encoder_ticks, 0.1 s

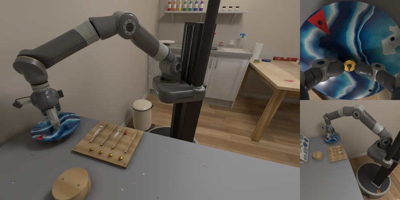R joints -27 48 -11 67 -12 77 57, 702 243 60, 0 0 -100, 44 -90 0, 15, tips 0 -21 158, 30 111 167, 0 17 160, -30 116 165. Torso joints 650. Base. Camera 387 836 486, -20 -84 -50, -98 22 1
1739,2597,1917,2812,1908,2927,2701,15,0,-21,158,30,111,167,0,17,160,-30,116,165,650,0,0,2048

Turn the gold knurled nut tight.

1699,2604,1846,2818,1966,2929,2975,0,0,-20,157,30,111,167,0,14,158,-30,116,165,650,0,0,2048
